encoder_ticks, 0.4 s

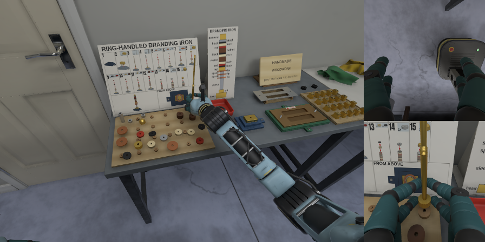R joints 26 23 -28 94 -2 -42 125, 684 -181 860, 94 9 -32, 9 -100 0, 0, tips 19 -8 131, 19 8 131, -19 18 133, -19 -18 133. L joints 85 114 -105 144 -105 76 -59, 251 370 788, 0 0 -100, 0 -100 0, 112, tips 19 66 131, 19 -66 131, -19 -66 131, -19 66 131. Torso joints 599. Base. Head -12 45. Camera 132 -16 1302, 69 -15 -71, -21 -98 0
2346,2313,1727,3122,2029,1571,3473,0,19,-8,131,19,8,131,-19,18,133,-19,-18,133,3011,3344,851,3681,853,2918,1378,112,19,66,131,19,-66,131,-19,-66,131,-19,66,131,599,0,0,2048,1912,2559

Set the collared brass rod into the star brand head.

2372,2329,1712,3135,2062,1532,3470,0,19,-7,131,19,7,130,-19,9,130,-19,-8,131,3011,3345,852,3682,854,2918,1377,112,19,66,131,19,-66,131,-19,-66,131,-19,66,131,599,0,0,2048,1913,2559
